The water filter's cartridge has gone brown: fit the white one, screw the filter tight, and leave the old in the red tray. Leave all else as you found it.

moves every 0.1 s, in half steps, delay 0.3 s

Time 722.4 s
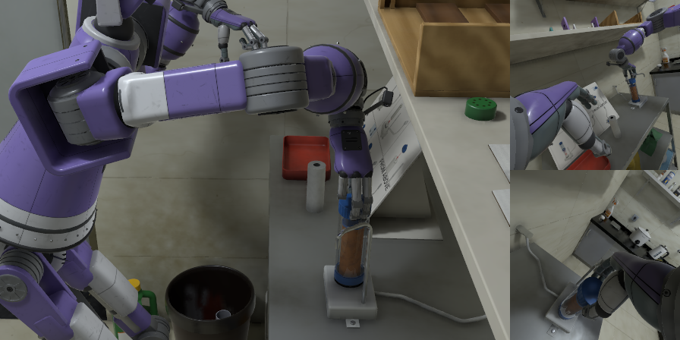C529 R541669528500600500509500400055t516511625i524581626m506581625r490540566e503596493 L488646642520586454419541542081t515501624i524405626m506405625r490459566e418672661

R500498500500400500500t501532493i499487498m500487496r500500497e462492422
R500498498500398500500t500531493i499485498m500485496r500500497
R500498498502396500500t500529494r500500497e448504417
R500498498502398500500t499526495i499487498m500487497r500500497
R500498498502402500500t499524496i499488499m500488498r500500497e449532425
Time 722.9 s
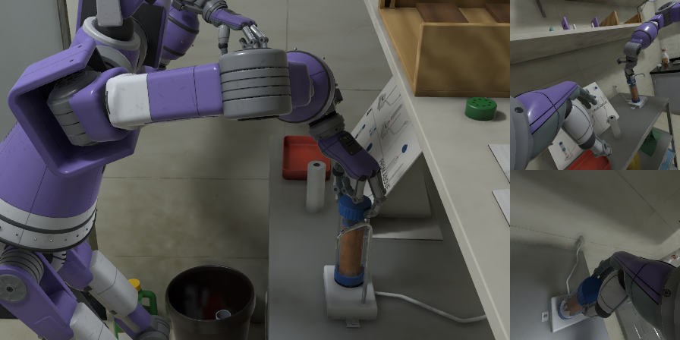C529 R541669528500600500582500443051t517514624i524579625m506579625r490540563e496591477 L488646642520586454419541542081t515501624i524405626m506405625r490459566e418672661

R500500498500406500500t499520497i499490499m500490498
R501500496500414500500t499518497i499491499r500501497
R501500496502426500500t499517498m500490498
R501500496502432502500
R502500498502434502500r500501499e500534488
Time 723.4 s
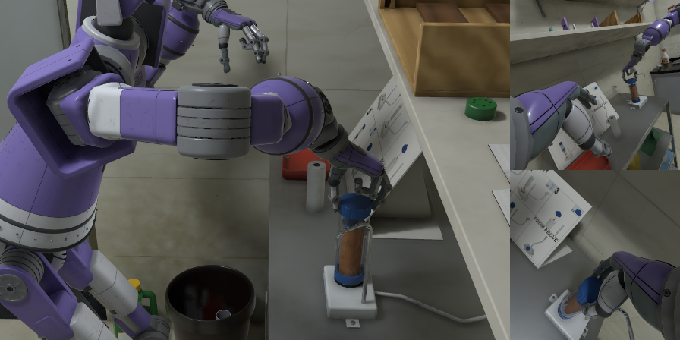C529 R541669528500600499595501532051t516514624i524579626m506580625r490540559e483596458 L488645642520586454419541542081t515501624i524405626m506405625r490459566e418672661

R502500498502434500500t499518497m500489498e504564488
R502500498502432500500t499520497i499490499r500502499e509576493
R503500496500420502500t499521497e524570513
R501500496500408502500t499521496m500489497
R502500498500398502500t499520496i498489498
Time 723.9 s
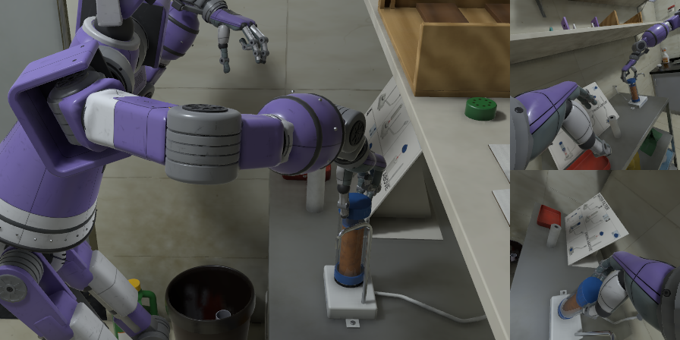C529 R541668528501600499555500584051t516513625i524579625m506580625r490542556e481603454 L488645642520586454419541542081t515501624i524405626m506405625r490459566e418672661

R502500498500396502500t499519497
R500500498500398502500e558508578
R500500500500396502500
R502500500498396502500t500520497i499488499m500487498e554492598
R502500500498396502500
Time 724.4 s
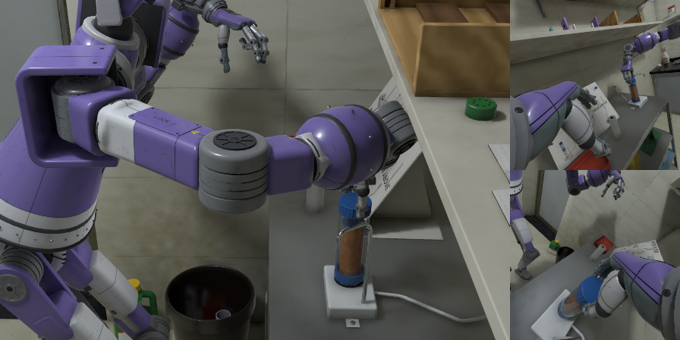C529 R541668528501600500473501596051t516514624i524580625m507581625r490543555e491616464 L488645642520587454419541542081t515501624i524405626m506405625r490459566e418672661

R500500500498398502500t501521496m500487497
R500500500498396502500e527482584
R500498500498426502500
R500498500498470502500m500488498
hold
